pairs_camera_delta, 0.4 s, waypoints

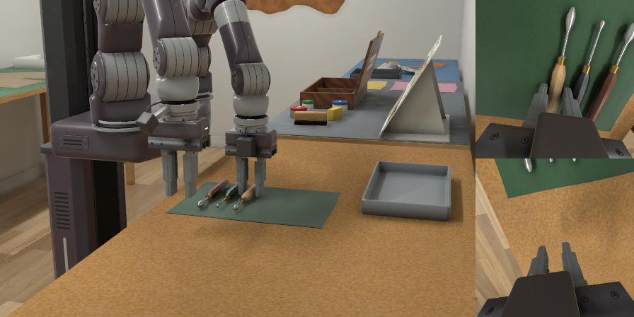R -97 52 1137, 1 97 24, 95 6 -31, 25. L 28 62 1350, 1 97 26, -95 -7 31, 25. Base. Camera 413, -1 -97 -25

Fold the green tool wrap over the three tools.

R: position x=+0 y=+0 z=+1 | L: position x=-1 y=-35 z=-8
